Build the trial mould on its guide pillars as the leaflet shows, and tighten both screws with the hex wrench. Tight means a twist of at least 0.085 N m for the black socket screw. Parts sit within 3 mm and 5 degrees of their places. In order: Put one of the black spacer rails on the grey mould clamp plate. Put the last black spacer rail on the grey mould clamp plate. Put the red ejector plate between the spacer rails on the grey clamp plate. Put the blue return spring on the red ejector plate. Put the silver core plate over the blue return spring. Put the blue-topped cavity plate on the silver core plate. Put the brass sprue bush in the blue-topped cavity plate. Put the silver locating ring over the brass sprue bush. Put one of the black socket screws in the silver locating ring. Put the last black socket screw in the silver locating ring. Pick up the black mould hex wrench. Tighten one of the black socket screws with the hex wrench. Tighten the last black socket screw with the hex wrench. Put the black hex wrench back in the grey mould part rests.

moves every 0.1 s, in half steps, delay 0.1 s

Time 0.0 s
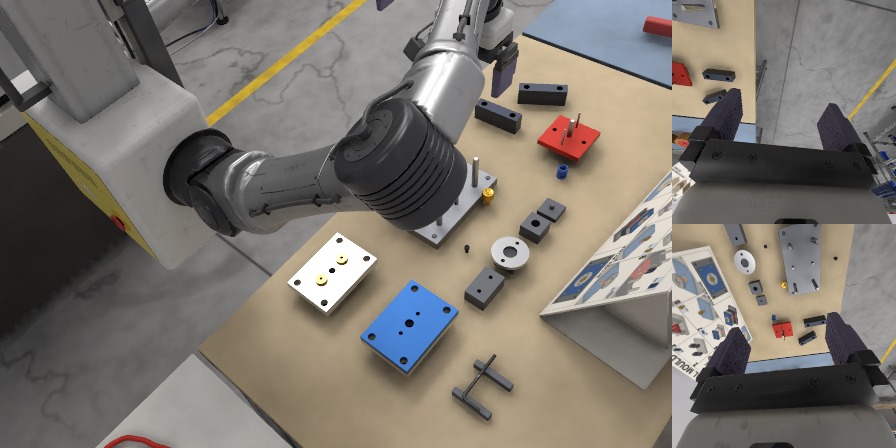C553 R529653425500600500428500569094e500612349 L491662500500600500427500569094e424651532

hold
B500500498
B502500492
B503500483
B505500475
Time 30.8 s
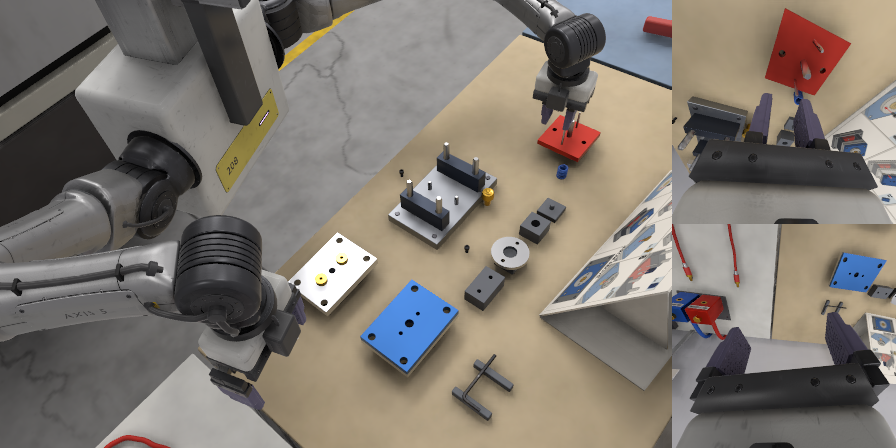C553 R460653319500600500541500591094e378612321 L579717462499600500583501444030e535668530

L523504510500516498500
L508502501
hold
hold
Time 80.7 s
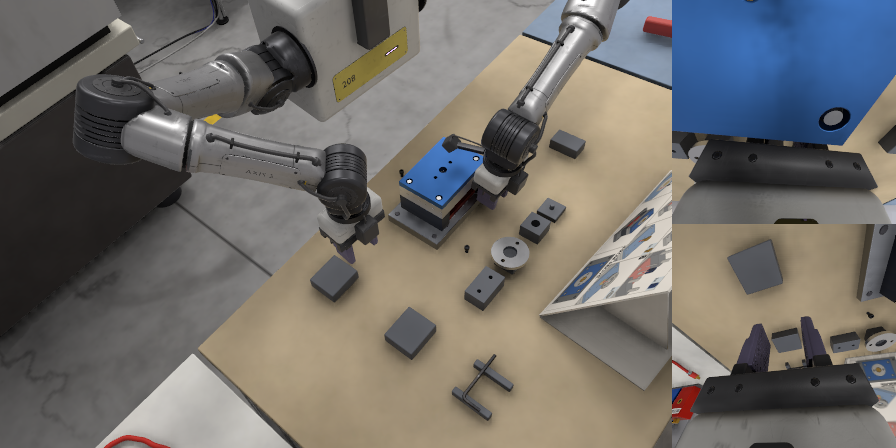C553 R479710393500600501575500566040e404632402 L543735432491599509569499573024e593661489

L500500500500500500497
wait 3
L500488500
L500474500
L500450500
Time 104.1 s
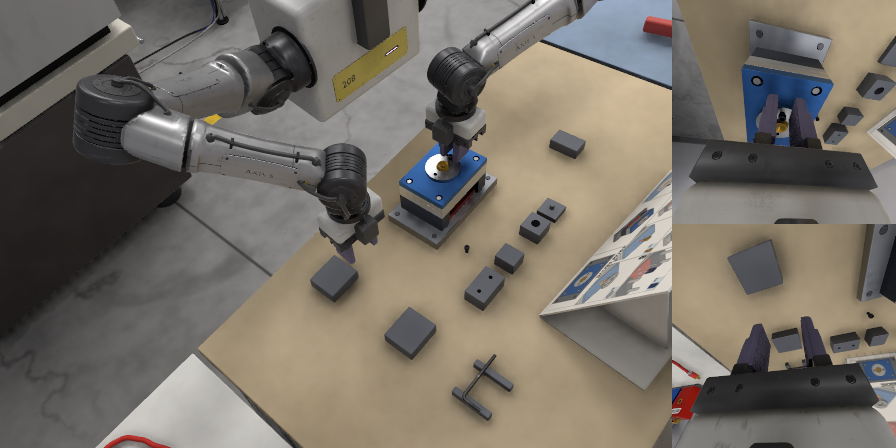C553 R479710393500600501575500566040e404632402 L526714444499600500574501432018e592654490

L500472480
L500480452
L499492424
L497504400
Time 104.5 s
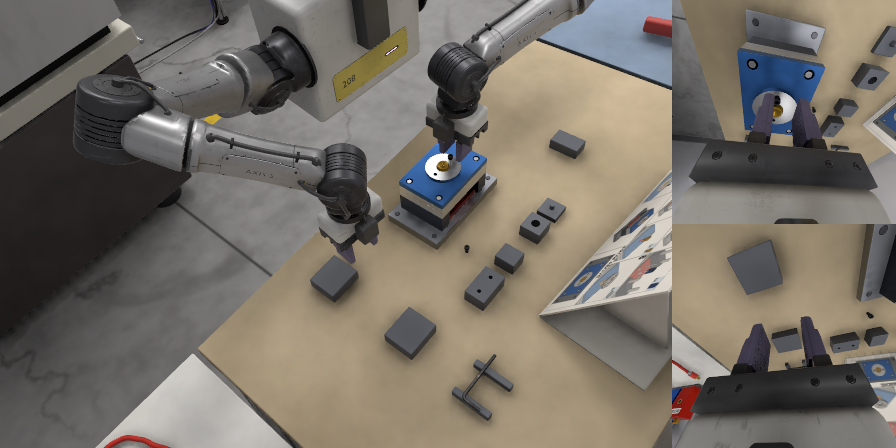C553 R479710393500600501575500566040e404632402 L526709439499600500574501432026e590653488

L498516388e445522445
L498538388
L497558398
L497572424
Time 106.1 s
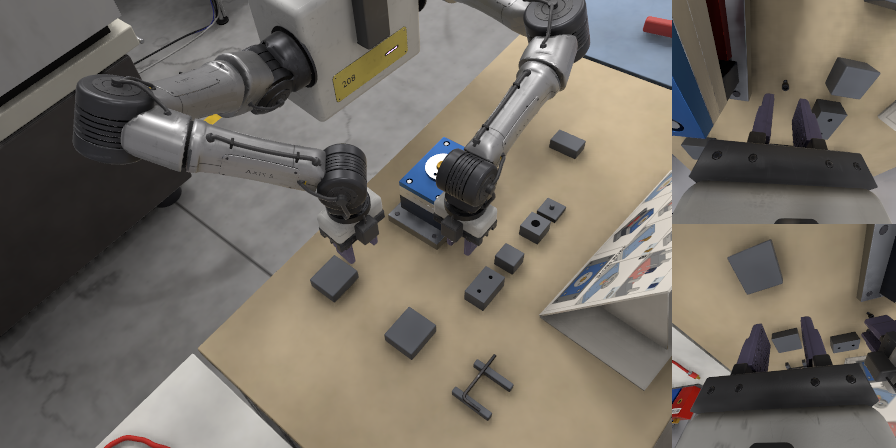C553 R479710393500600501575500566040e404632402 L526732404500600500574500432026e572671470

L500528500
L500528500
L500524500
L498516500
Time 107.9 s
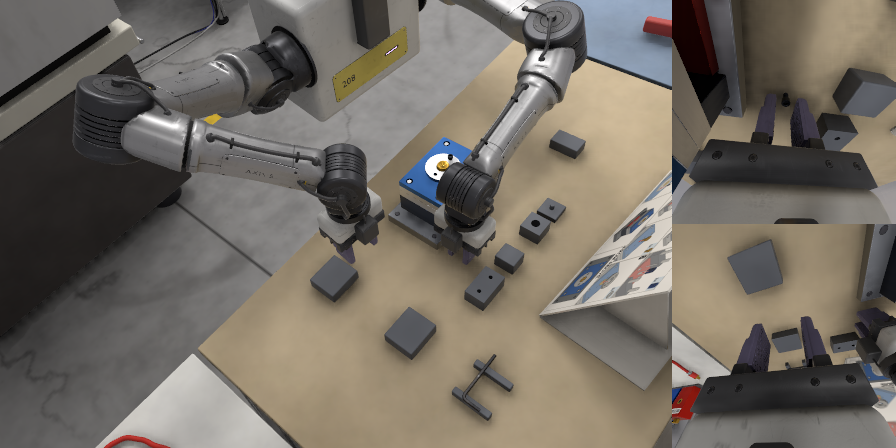C553 R479710393500600501575500566040e404632402 L526739404500600500574500432022e572676469

L500500500500500500496
hold
L500500500500500500497
hold
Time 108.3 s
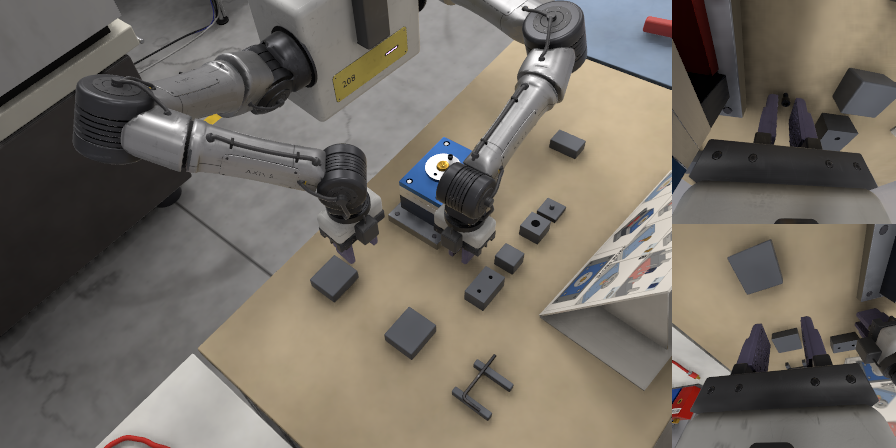C553 R479710393500600501575500566040e404632402 L526739404500600500574500432015e572676469

L500500500500500500497
hold
L500500500500500500497
hold
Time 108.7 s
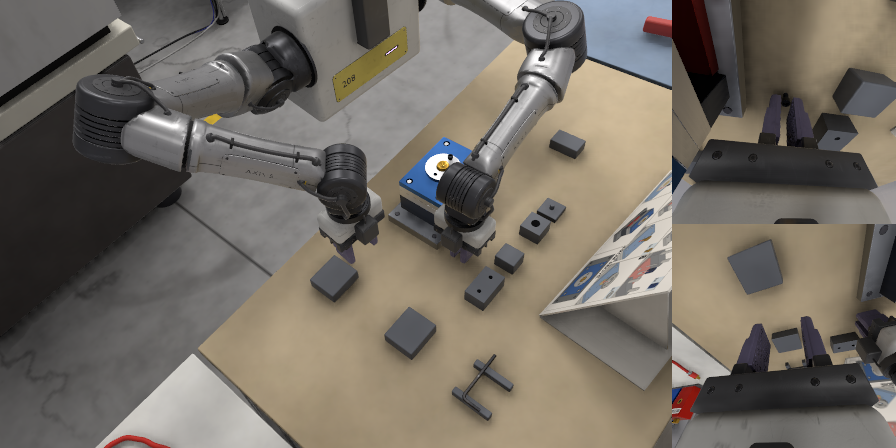C553 R479710393500600501575500566040e404632402 L526739404500600500574500432009e572676469

hold
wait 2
L500488500
L500474500
L500450500e500466504
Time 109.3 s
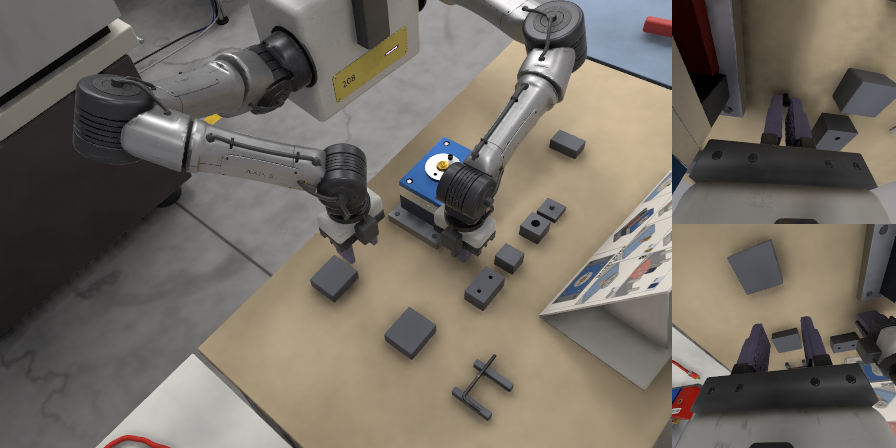C553 R479710393500600501575500566040e404632402 L526738404500600500574500432009e572675469

L500432502e501456506
L495418512e505448512
L487412529
L475414556
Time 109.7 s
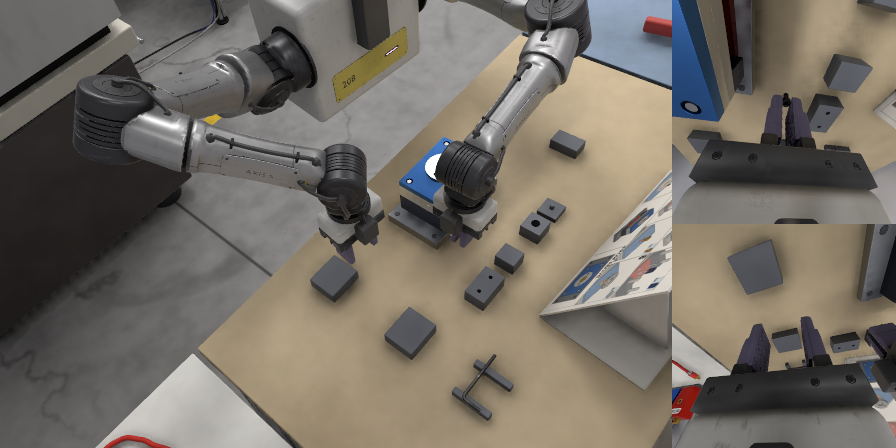C553 R479710393500600501575500566040e404632402 L525722406500600500574500432009e573664472

L467424581
L460446594e523452530
L462472590502498500500e518462526
L470494569e512478517
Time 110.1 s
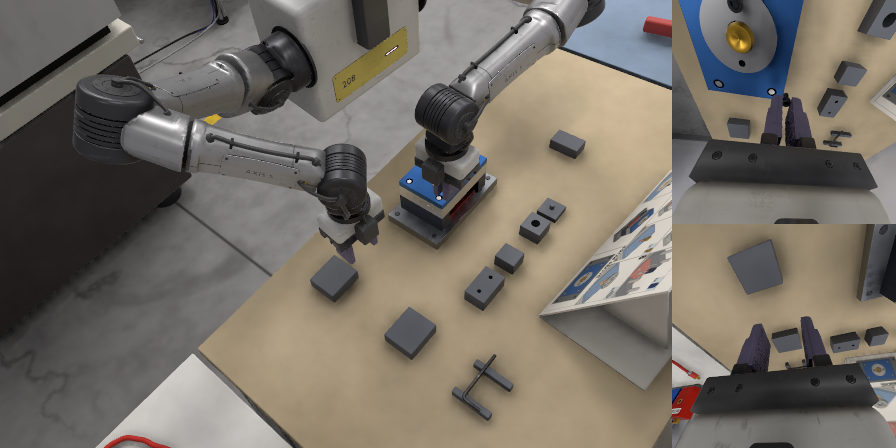C553 R479710393500600501575499566040e404632402 L518709420500600500574500432009e577655477

L482504542
L492506519502502502500
L497502506
hold
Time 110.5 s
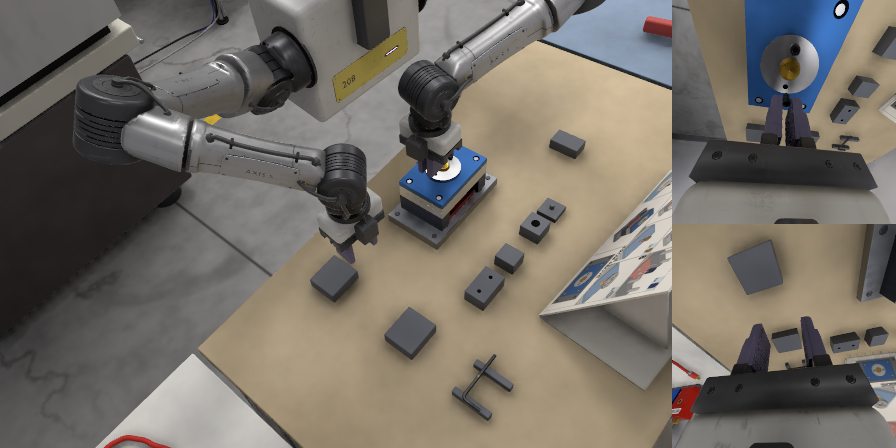C553 R479710393500600501575500566040e404633402 L514708431500600501574501432009e579653479

hold
L500502500
hold
hold
L500504500
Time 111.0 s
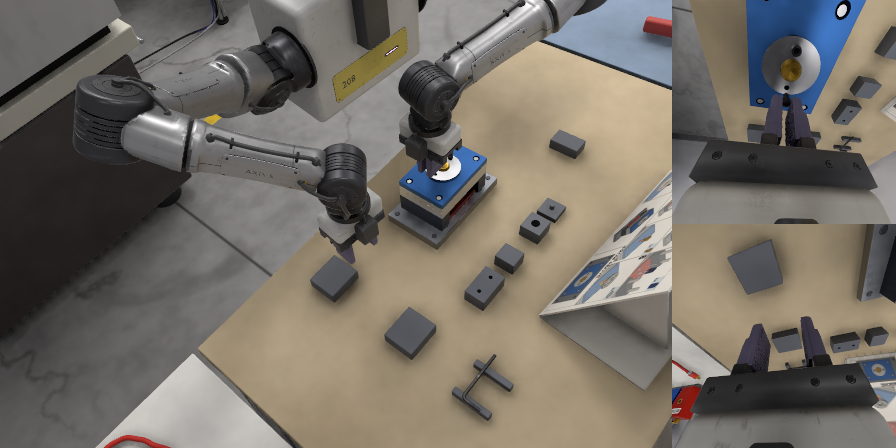C553 R479710393500600501575500566040e404633402 L514708431499600501574501432009e579653479

L500510498
L500512498
L502512500
L502512500
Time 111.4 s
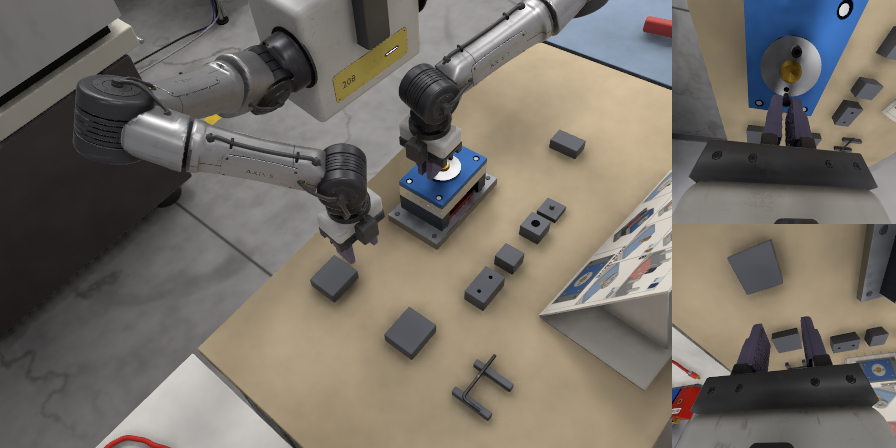C553 R479710393500600501575500566040e404632402 L514710431499600501574501432009e579654479

L502512500
L500510500
L500510500
L500510500
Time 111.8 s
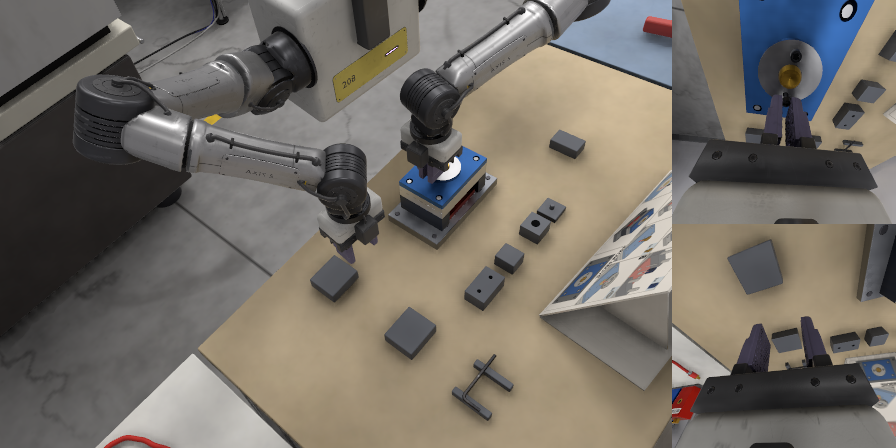C553 R479710393500600501575500566040e404632402 L514713431499600501574501432009e579655478

L500510500
L500508500
hold
hold
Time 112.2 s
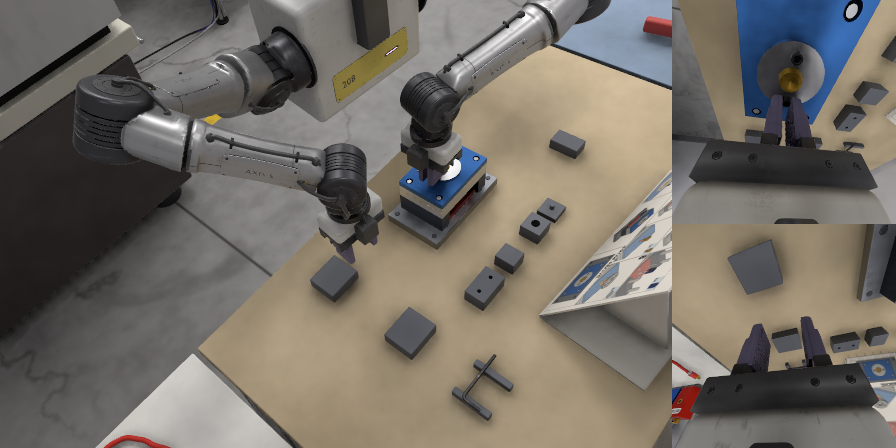C553 R479710393500600501575500566040e404632402 L514714431499600501574501432009e579656478

L500504500
hold
hold
L500500500
hold
hold
hold
L500500500500500500509
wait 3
R500500496500496500486 L500498500500500500512
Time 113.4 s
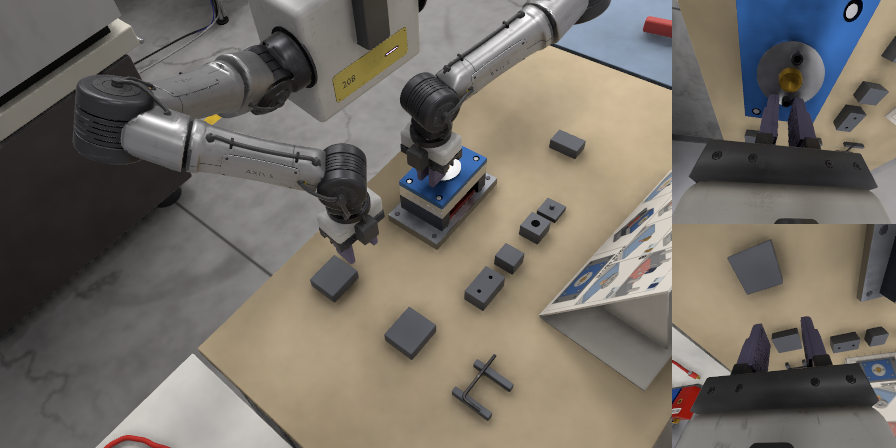C553 R479710393500600501575500566040e404633402 L514714431500600501574501432018e579656478

R499500486500486500500 L500490500
R499502470500472500500 L502474496498494504500
R497510446500450500500 L503450488495482511500
R497522426500430500500 L508428475492468521500
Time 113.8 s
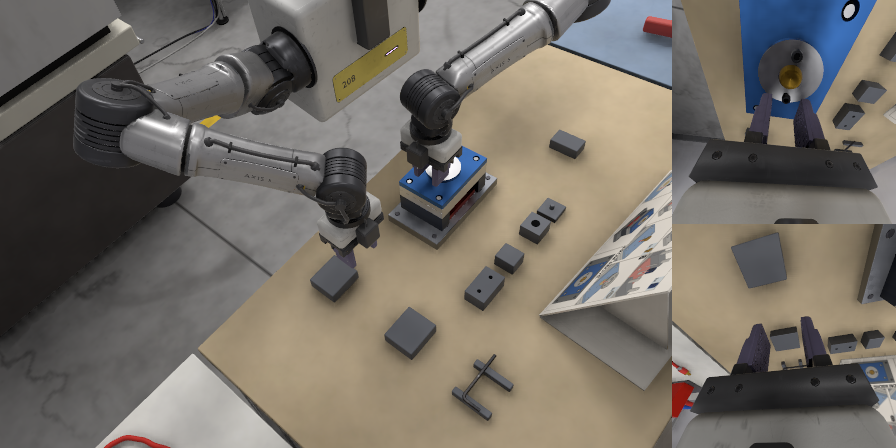C553 R479711388500600501564499577035e404636400 L514710430497600500576502435030e580654480

R498540412498418500500 L511412463489452535500
R498558410498414500500 L514410453492438547500e535492533
R499570418500420500500 L515414448497432555500
R498570430500434500500 L515424446501432558500
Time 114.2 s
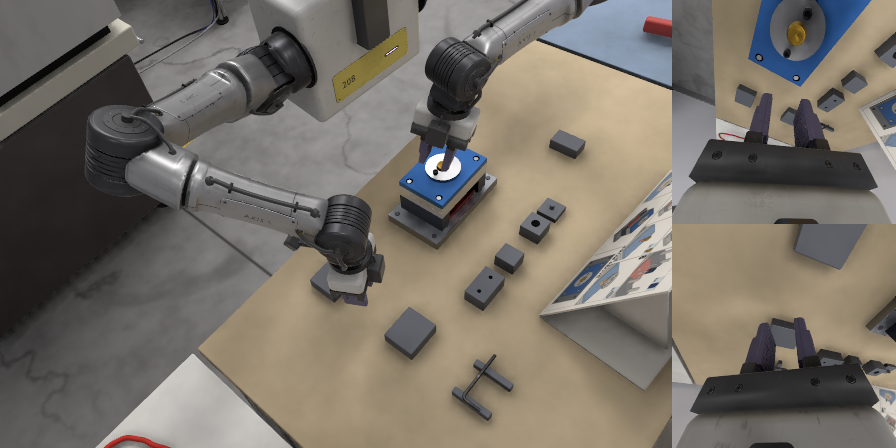C553 R478719372500600501517499599026e406643395 L516694423476597490590518461030e586652485

R498558454498456498500 L515446446506436562500
R498540476498476500500 L515466448512440563500
R499520490498490500500 L514484455515448559500e525546510
L512492461515458551500e519542506
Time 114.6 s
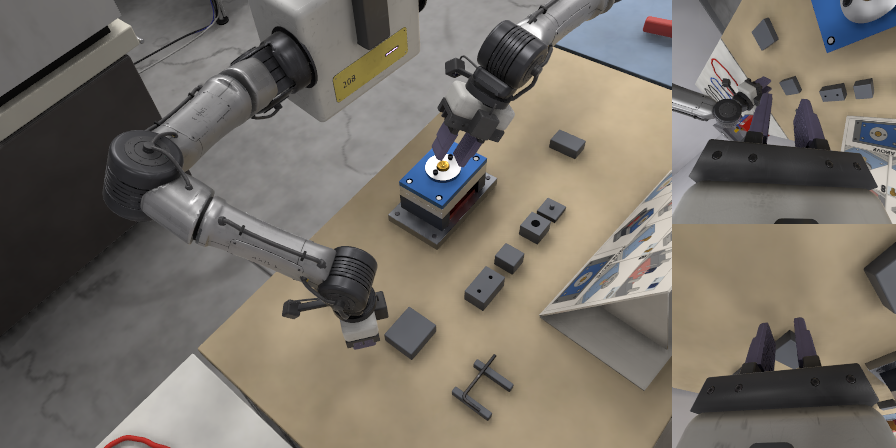C553 R478731361500600501482499598026e410650390 L520681412445579474581558507030e592659489

R500502500 L508498473511474535500e512534503
L505500486506488520500e506518501
L501500494501496508500e502506500
hold
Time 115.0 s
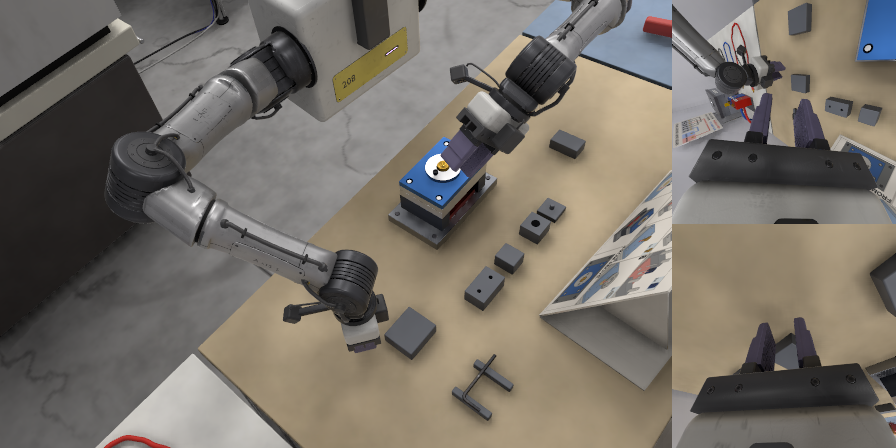C553 R478732361500600500480500598026e410651390 L522680406431565467558576528030e595665489

hold
hold
B500499501
B500495509
B501487521
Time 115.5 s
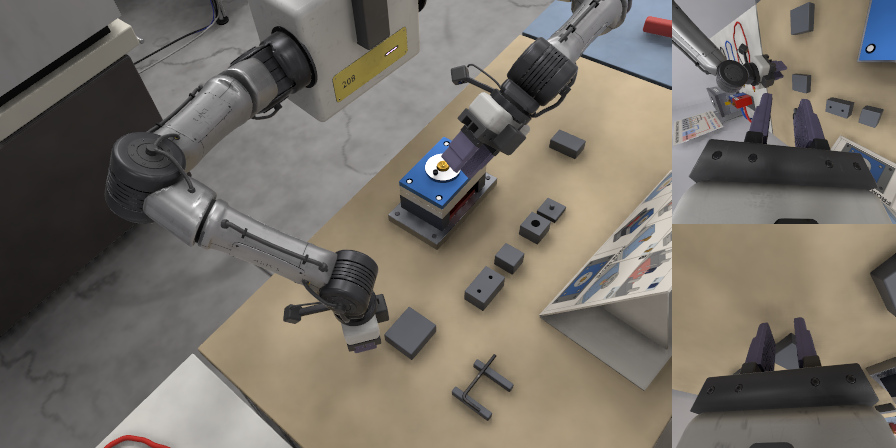C553 R478732361500600500480500598026e410651390 L522680405431564466558577528030e595666489

R500498498 B502478535
B503470547
B502463557
B500458565
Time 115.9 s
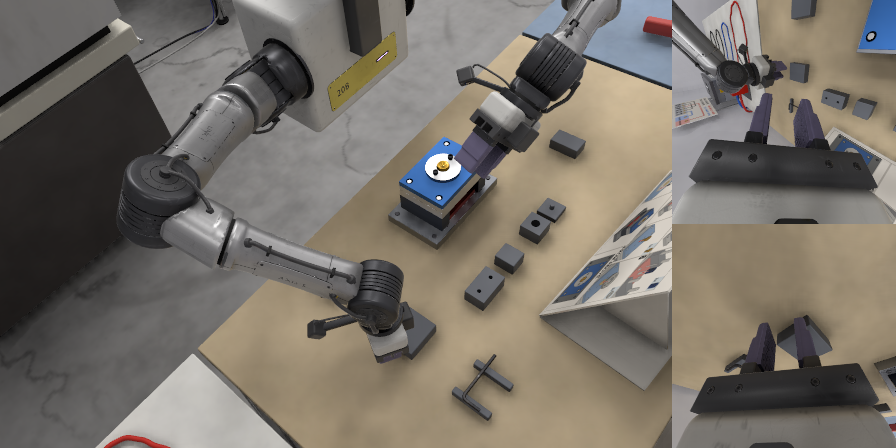C553 R492732353500600500467500594026e420651373 L529680404436564457553577536030e590666497

B499454571
B496452574
B493451576
B491452575
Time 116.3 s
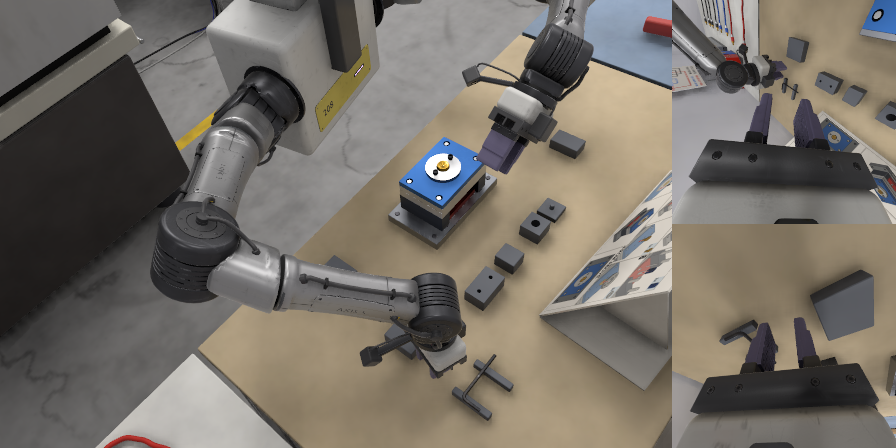C553 R509732348500600500449500586026e433651356 L536680404446564446545577545030e580666506

B489456570
B487461563
B488467554
B489474545
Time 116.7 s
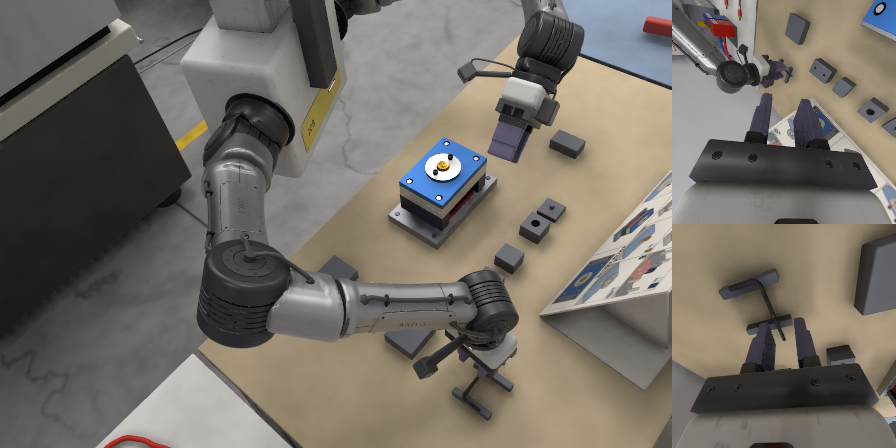C553 R525732348499600500433500574026e451651340 L540680409458564436535577553030e562666518

B491482533
B495490519
B498496507
hold
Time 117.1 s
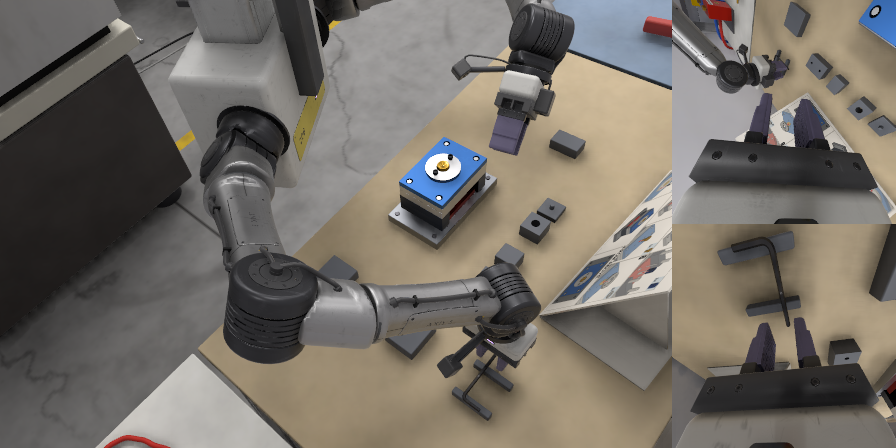C553 R531732350500600500427500568026e459651334 L541680412463564432530577556030e552666523

hold
hold
hold
R500500502
R500502504
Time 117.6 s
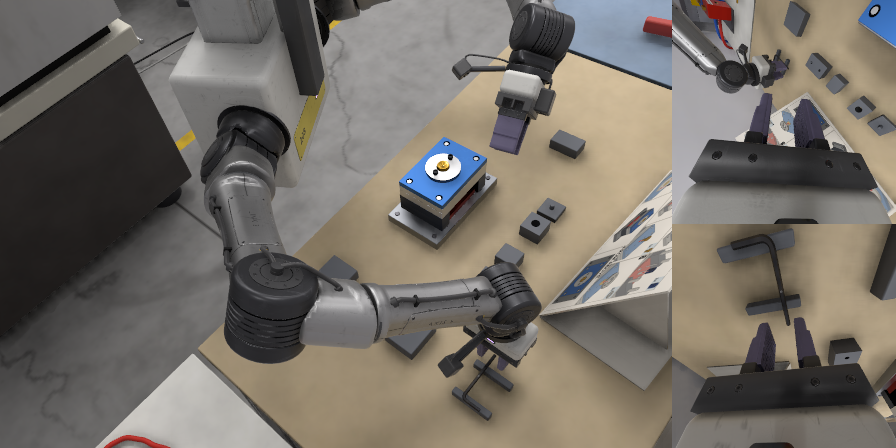C553 R531732350500600500427500568026e459651334 L541680412463564432531577556030e552666523

R503504508
R503506510
R503508510
R501510508500498500500
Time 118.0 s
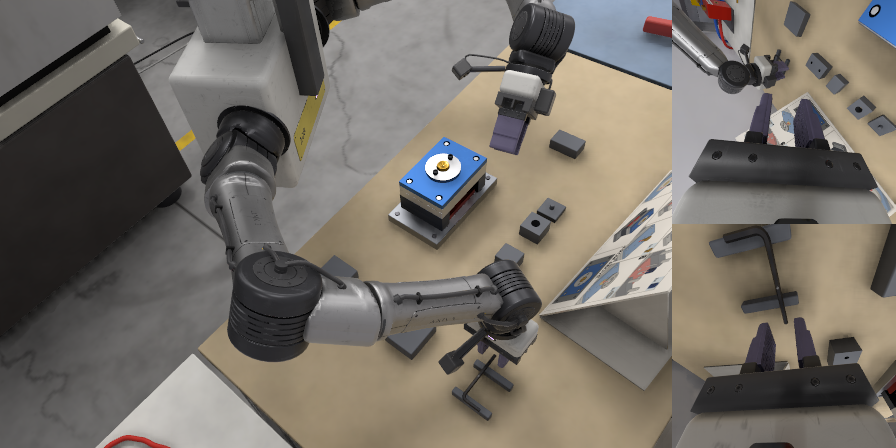C553 R532733352500600500427500568026e460650334 L541680412463564432531577556030e552666523

R500514504
R500518502
R500522500
R500524500
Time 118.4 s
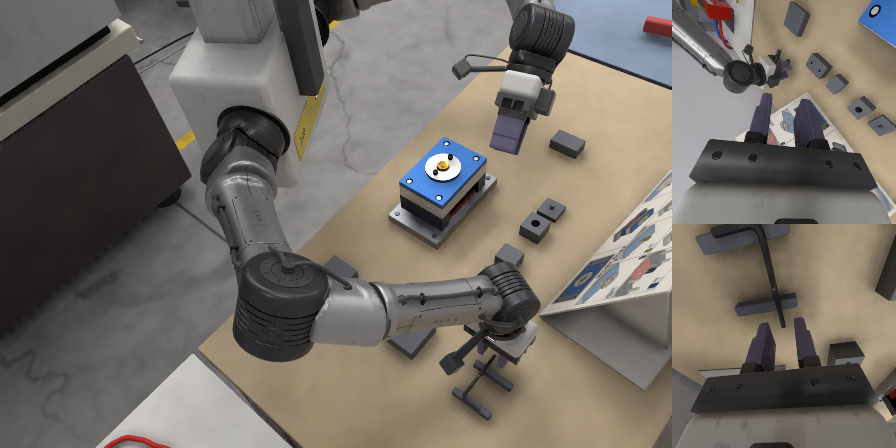C553 R532737353500600500426500568026e462652335 L541680412463564432531577556030e552666523

R500520500
R500512500500500500496
R500506500
hold
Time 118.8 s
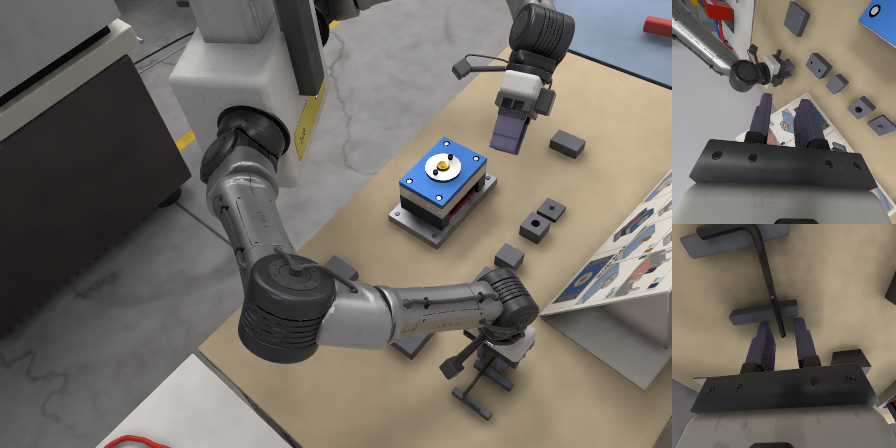C553 R532740353500600500426500568026e463653335 L541680412463564432531577556030e552666523

hold
R500500500500500500496
hold
R500500500500500500496
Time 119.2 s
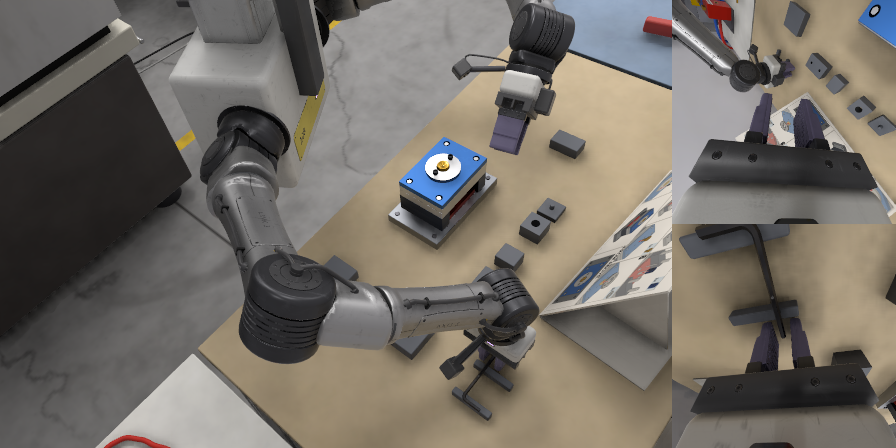C553 R532740353500600500426500568018e464653335 L541680412463564432531577556030e552666523

hold
R500500500500500500496
hold
R500500500500500500497
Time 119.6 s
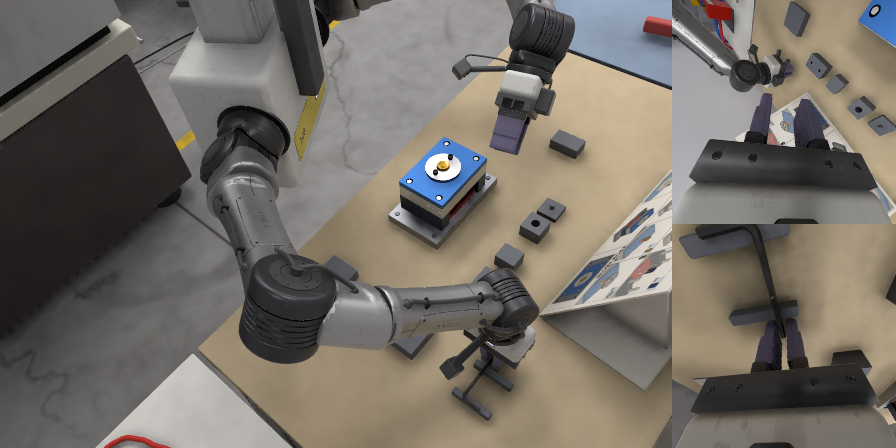C553 R532740353500600500426500568010e464653335 L541680412463564432531577556030e552666523

hold
R500498500500500500497
R500490500
R500478502502504498500
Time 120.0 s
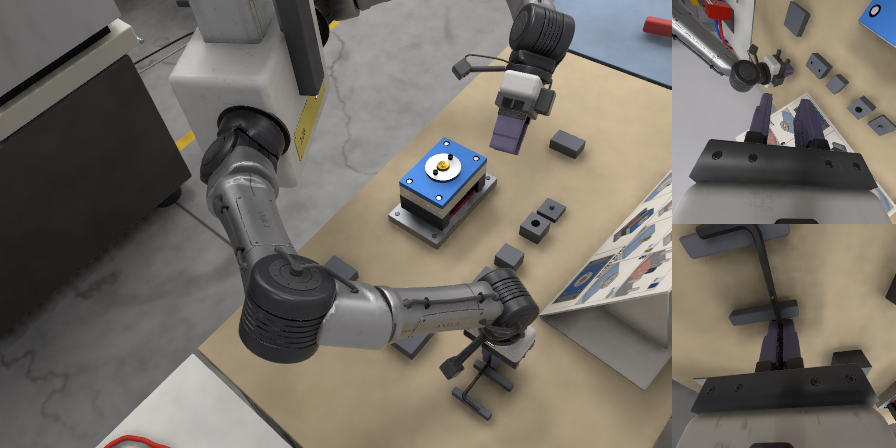C553 R532740353500600500426500568004e464653335 L541680412463564432531577556030e552666523

R501460506504516498500
R499444514508534497500
R498432524514556497506
R497426530518572496500
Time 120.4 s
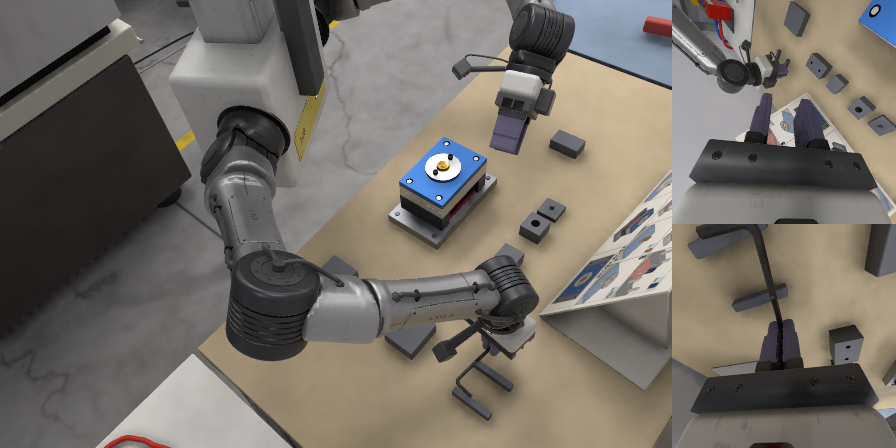C553 R532728356503600505446497584004e458649334 L541680412463564432531577556030e552666523

R495424535522580500500
R495428537526584502500
R495440539527586506500
R495456537529586507500
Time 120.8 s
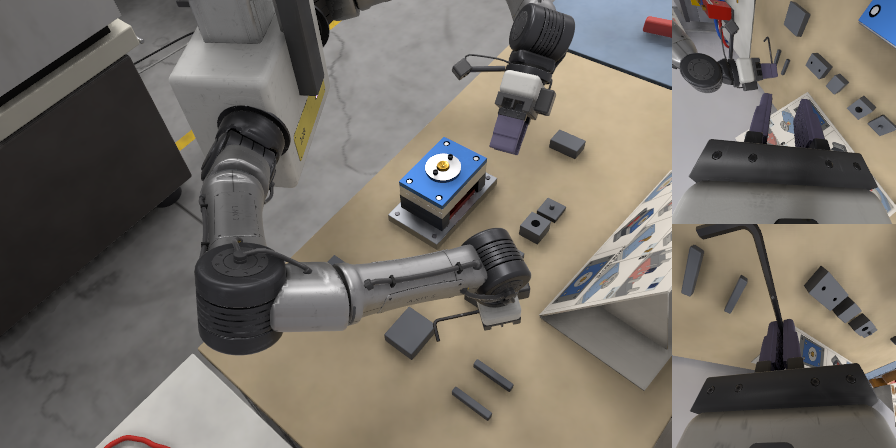C553 R531713363510598519504480598004e451643335 L541680412463564432531577556030e552666523

R497476536531586511500
R495490537531584513500
R495496537532582517500
R497498538534582519500
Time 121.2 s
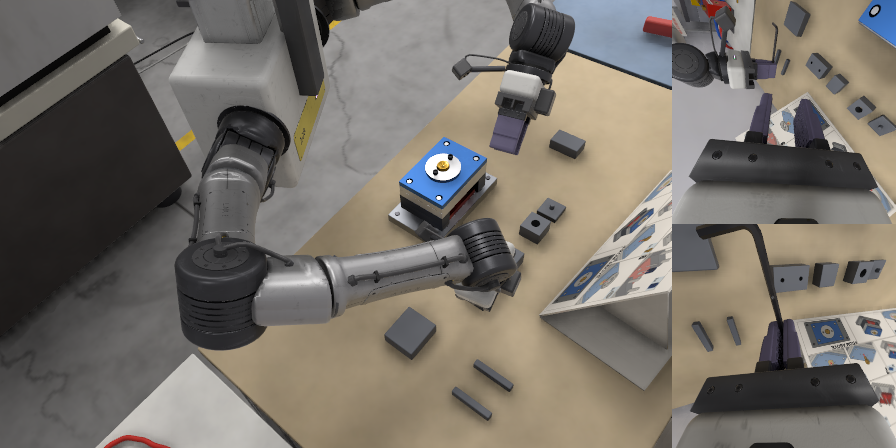C553 R530709370516594531556465575004e448642335 L541680412463564432531577556030e552666523

R497498536536580523500
R495498537538578525500 L500500498
R495498537539576527500 L495502494
R495498537539574531500 L493508489
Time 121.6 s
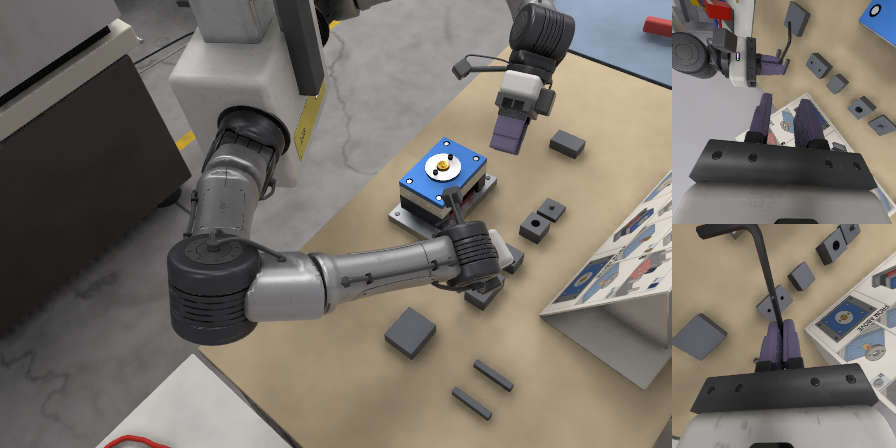C553 R529709379523587544592466519004e446640335 L541680411463564432531577556030e552666523

R495498535541572532500e491510495 L488516483500498500500
R497496530539564531500e484528483 L486524481
R496498524530550525500e489526485 L488528483
R497498516522534518500e493518491 L493526487
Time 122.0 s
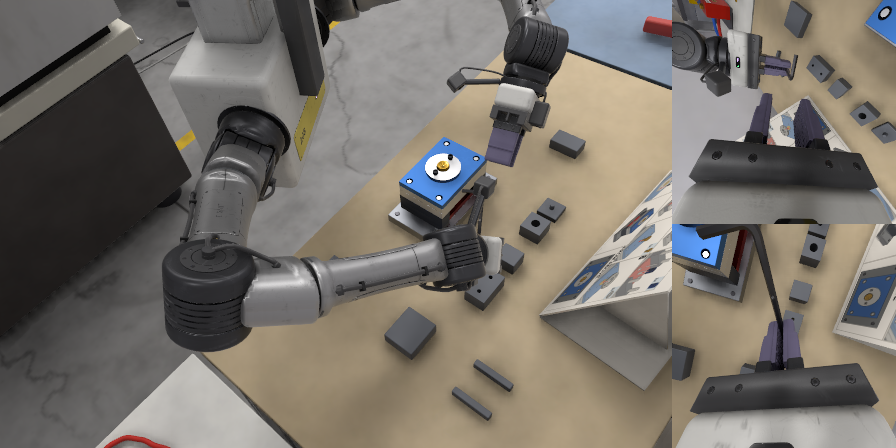C553 R528708386529578555592493461004e443642334 L538685407464564432530577557030e552667520

R499500510513518511500e495516492 L495516492
Re497514494 L498508498
L500504500
hold
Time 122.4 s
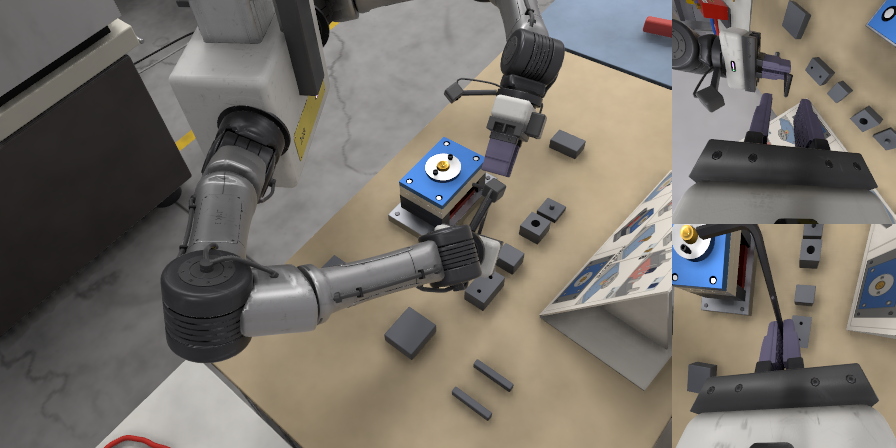C553 R528709387530576558589500454004e443645333 L537687406464564432530577556030e552668519

hold
L500506496
L495512490500498500500
L490522479502498500500
L485528469
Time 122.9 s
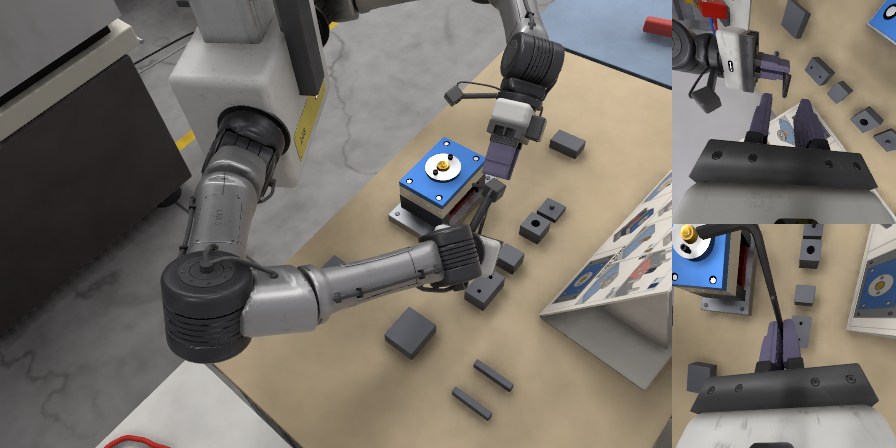C553 R528708387530576557589500454004e443645333 L537689405465564432530577557030e551669517

L485532465
L485530469
L490520479
L493510489
